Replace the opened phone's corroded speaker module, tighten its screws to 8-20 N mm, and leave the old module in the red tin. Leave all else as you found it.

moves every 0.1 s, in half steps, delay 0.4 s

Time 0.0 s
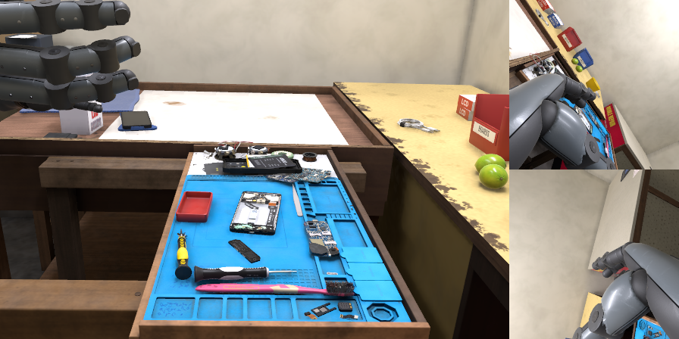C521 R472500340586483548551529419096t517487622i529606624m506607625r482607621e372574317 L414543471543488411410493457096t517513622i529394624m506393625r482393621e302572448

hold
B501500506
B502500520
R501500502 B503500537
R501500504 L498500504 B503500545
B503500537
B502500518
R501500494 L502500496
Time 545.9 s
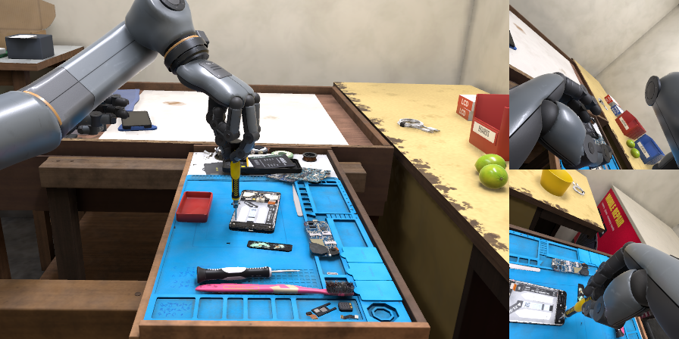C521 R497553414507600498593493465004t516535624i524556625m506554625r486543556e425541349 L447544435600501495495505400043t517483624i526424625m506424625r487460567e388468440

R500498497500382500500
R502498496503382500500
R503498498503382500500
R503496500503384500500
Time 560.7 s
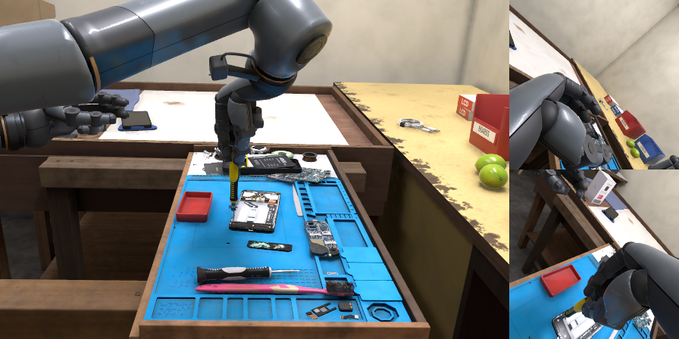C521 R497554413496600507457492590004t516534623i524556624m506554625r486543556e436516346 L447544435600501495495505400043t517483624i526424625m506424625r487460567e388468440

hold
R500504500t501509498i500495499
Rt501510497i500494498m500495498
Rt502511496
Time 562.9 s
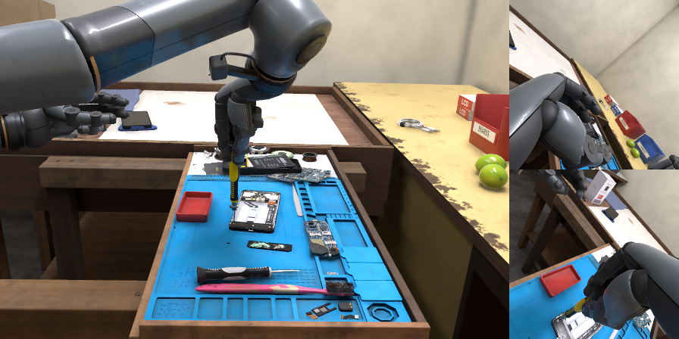C521 R497554413496600507457492590004t517535623i524557625m506554624r486543556e436516346 L447544435600501495495505400043t517483624i526424625m506424625r487460567e388468440

R500504500
hold
hold
R500504500500528500500t501509498m500496499
R498504501500556500500t500507498i500495498m500497499
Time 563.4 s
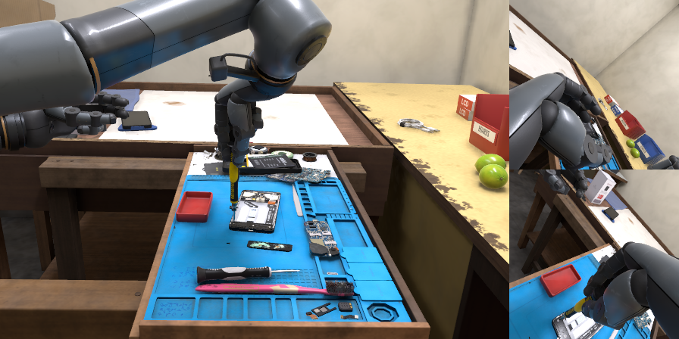C521 R497555413497600507457492590004t517535623i524557625m506554624r486543556e436516346 L447544435600501495495505400043t517483624i526424625m506424625r487460567e388468440

R496504498500568500500t501509497i500494498m500496498
R496504501500582500500t501511497m500495498
R498504504501598502500i500493498
R497504505501604502500
R497504505503600500500
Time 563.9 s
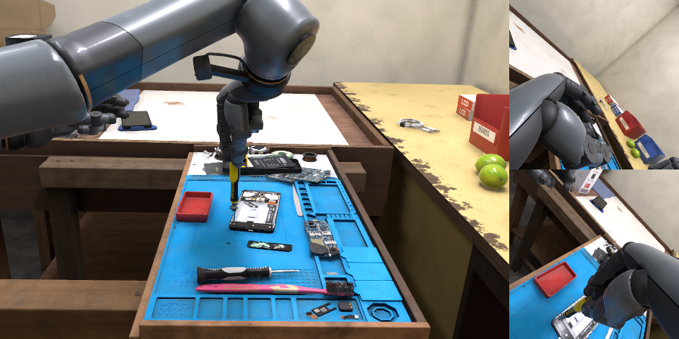C521 R497554413499600507482493598004t516535623i524556625m506554625r486543556e435527335 L447544435600501495495505400043t517483624i526424625m506424625r487460567e388468440

R498504504502566499500
R498504501502526499500
R500504500
hold
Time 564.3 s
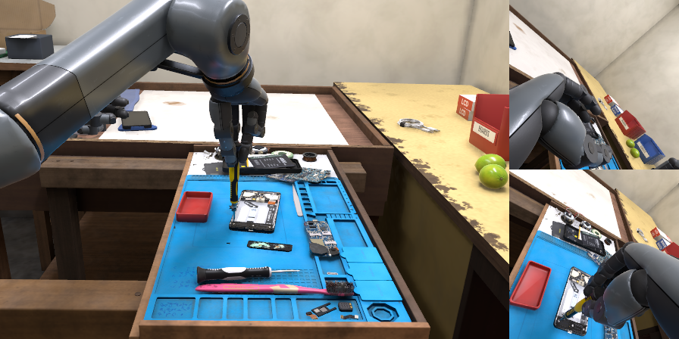C521 R496554414503600506550493587004t516535623i524556625m506554625r486543556e429537324 L447544435600501495495505400043t517483624i526424625m506424625r487460567e388468440

hold
hold
hold
hold
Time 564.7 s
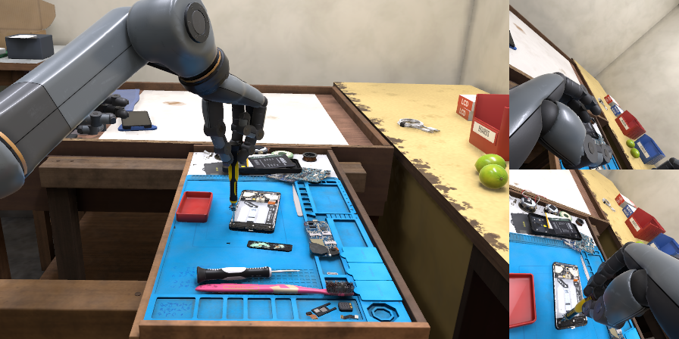C521 R496554414505600507566492575004t516535623i524556625m506554625r486543556e429539324 L447544435600501495495505400043t517483624i526424625m506424625r487460567e388468440

R500502500498506501500
R501502502498530501500
R501502502500554500500
R500502503500568500500
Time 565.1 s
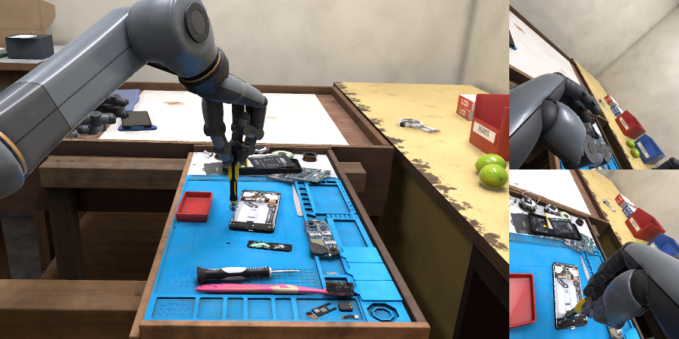C521 R496554414505600507566492575004t516535623i524556625m506554625r486543556e429539324 L447544435600501495495505400043t517483624i526424625m506424625r487460567e388468440

R501502502500566500500
R502502503500542500500
hold
R500502500
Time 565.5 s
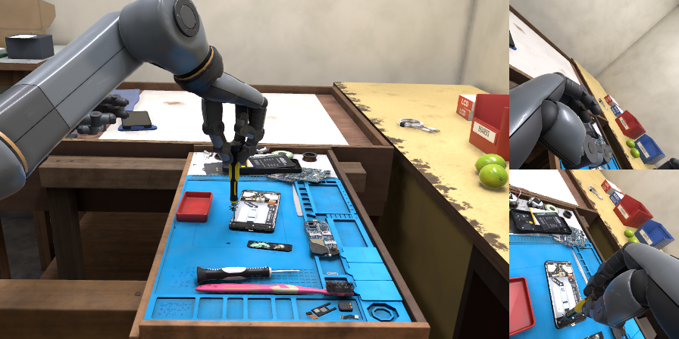C521 R496554414506600505583493555004t516535624i524556625m506554625r486543556e428541328 L447544435600501495495505400043t517483624i526424625m506424625r487460567e388468440

hold
hold
R500496500
R500492500500494500500
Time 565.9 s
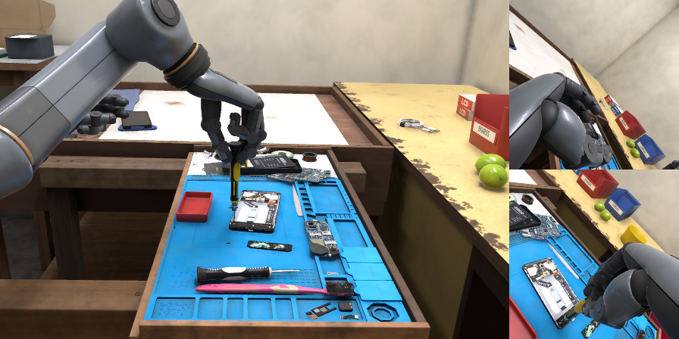C521 R497554414507600503595493532004t516535624i524556625m506554625r486543556e428541332 L447544435600501495495505400043t517483624i526424625m506424625r487460567e388468440

R499492498500462500500t502509497i500494498
R498496497500426500500t502507498i500495498m500496498
R498498494500410500500t502508498
R499498496502412499500t501510497i500494498
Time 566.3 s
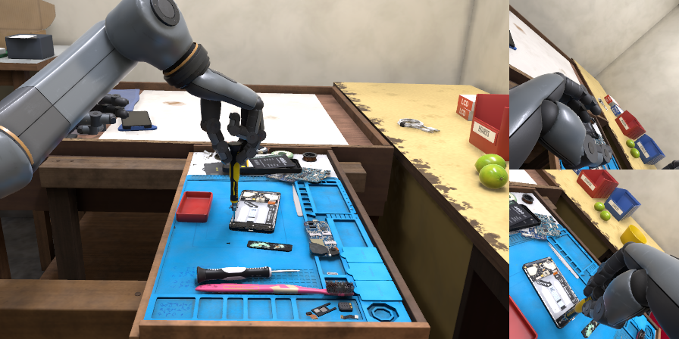C521 R497554414507600503594493532004t516535624i524556625m506554625r486543556e428541332 L447544435600501495495505400043t517483624i526424625m506424625r487460567e388468440

R499496498502444499500t501511497m500495498
R500498500502478499500t501512496
Ri500493497
Rm500495497
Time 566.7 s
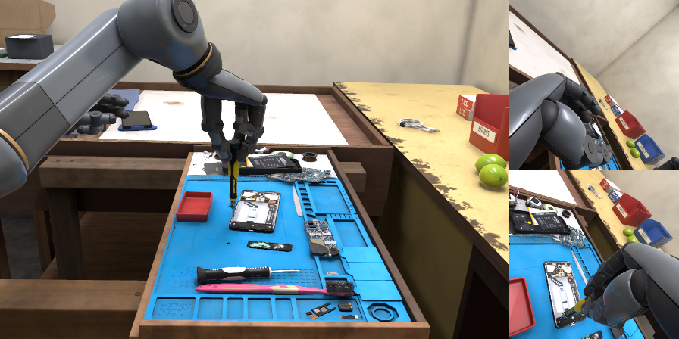C521 R496554414504600505566493575004t517535624i524556625m506554625r486543556e429537325 L447544435600501495495505400043t517483624i526424625m506424625r487460567e388468440

hold
R503502498
R506504495
hold
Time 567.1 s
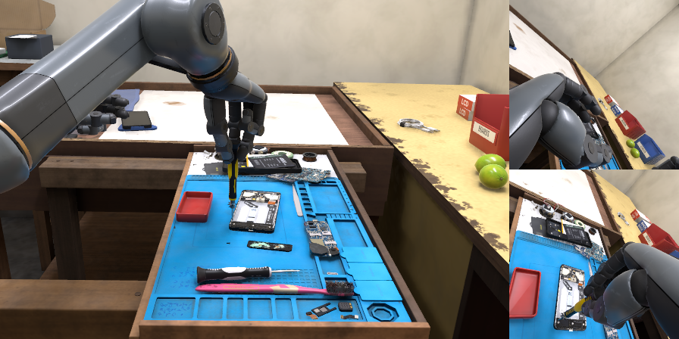C521 R496553414504600507552492585004t517535623i524557625m506554625r486543556e430537324 L447544435600501495495505400043t517483624i526424625m506424625r487460567e388468440

hold
hold
R499500498
R498500497
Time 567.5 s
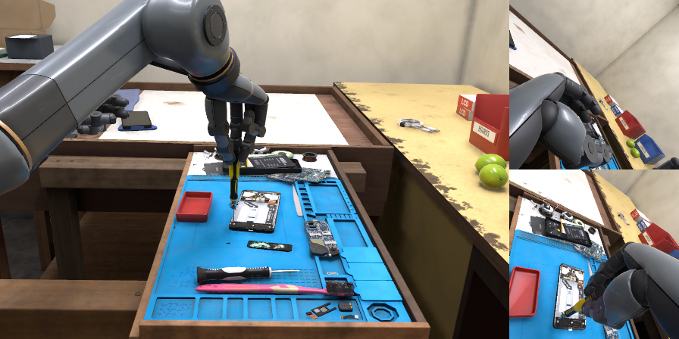C521 R497554413504600507552492585004t517535623i524557624m506554625r486543556e430537324 L447544435600501495495505400043t517483624i526424625m506424625r487460567e388468440

hold
hold
hold
R502500499
hold
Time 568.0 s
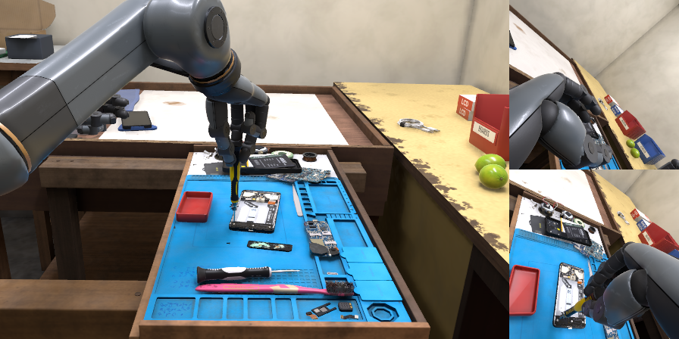C521 R497554413504600507552492585004t517535623i524557624m506554625r486543556e430537323 L447544435600501495495505400043t517483624i526424625m506424625r487460567e388468440

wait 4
R500502500
R500504500
hold
hold
R497502500
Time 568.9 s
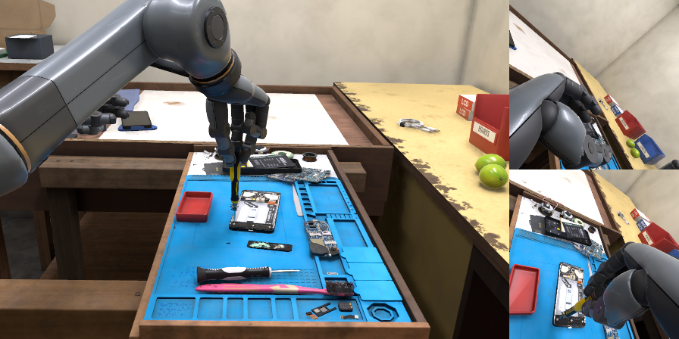C521 R497554412504600507552492585004t517535623i524557624m506554625r486543556e430537323 L447544435600501495495505400043t517483624i526424625m506424625r487460567e388468440

R498502501498508501500
R498502501498544501500
R495504504500582500500
R494504505500602500500
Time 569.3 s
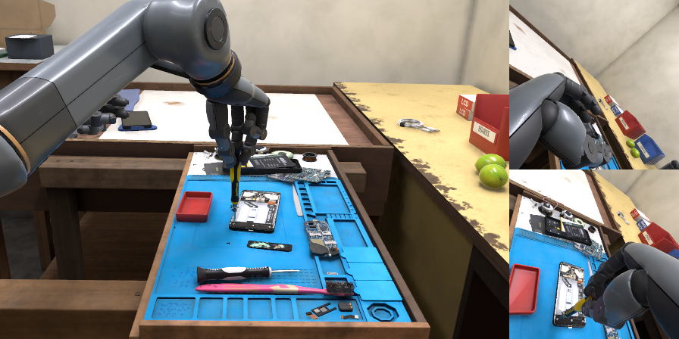C521 R497554412504600507552492585004t517535623i524557624m506554624r486543556e429537323 L447544435600501495495505400043t517483624i526424625m506424625r487460567e388468440

R495502507500600500500
R499502506502564499500
R500502503
hold
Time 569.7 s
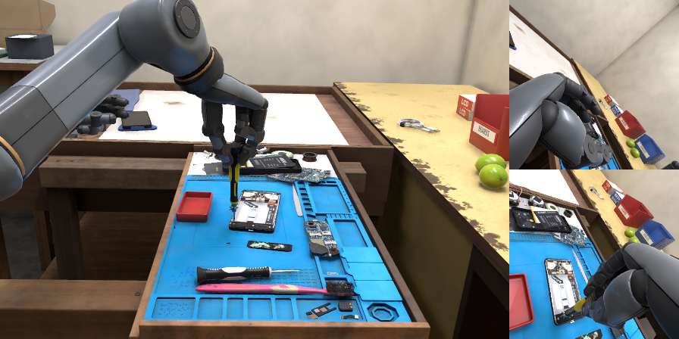C521 R496555413506600504587493550004t517535623i524556624m506554624r486543556e428541327 L447543435600501495495505400043t517483624i526424625m506424625r487460567e388468440

hold
Rt500507498i500496499m500496499
R501502502498508501500t500508498i500495499
R501504502498542501500t501509497m500496498
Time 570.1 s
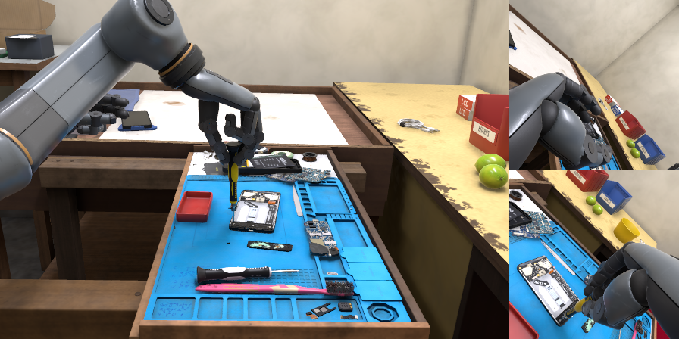C521 R496555413507600503597492524004t517535623i524556624m506554624r486543556e427542333 L447544435600501495495505400043t517483624i526424625m506424625r487460567e388468440

R502504503500580500500t501511497i500494498m500495497
R502504506500598500500t502512496
R504504505500594500500
R501502502500560500500i500494498
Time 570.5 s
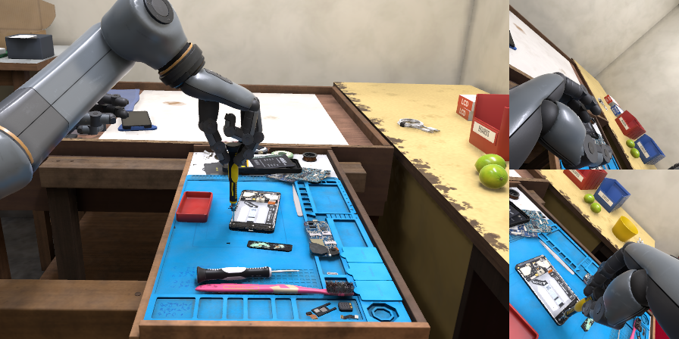C521 R496554413507600501599493511004t516535623i524556625m506554625r486543556e427541336 L447544435600501495495505400043t517483624i526424625m506424625r487460567e388468440

R499502498499524498500
hold
hold
hold
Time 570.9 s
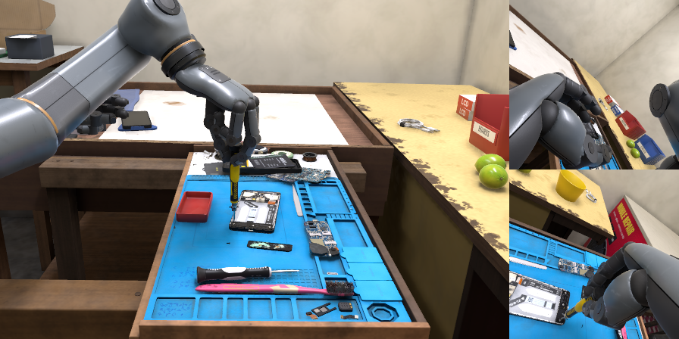C521 R496555414507600497588493453004t516535623i524556625m506554624r486543556e426537354 L447544435600501495495505400043t517483624i526424625m506424625r487460567e388468440

R501496502
R501492502501492502500
R504492499501456502500
R506496495500418500500e512520412
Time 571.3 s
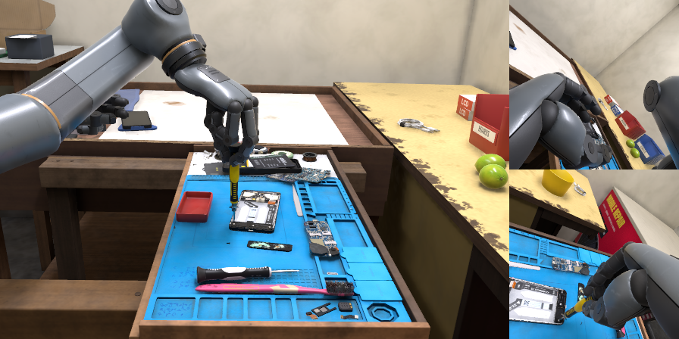C521 R496555414507600497587492451004t516535623i524556625m506554624r486543556e426537354 L447544435600501495495505400043t517483624i526424625m506424625r487460567e388468440

R508498491499398498500
R509498493500392500500
R511498494500392500500
R512498496500392500500
